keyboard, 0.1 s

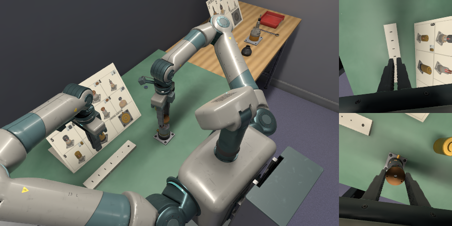R -19 804 695, 0 100 0, 40 0 92, 49. L -268 765 518, 0 100 0, -81 0 59, 7. Camera 1802, 1 74 67, 100 -1 0

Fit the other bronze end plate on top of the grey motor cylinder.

R> f2 x10
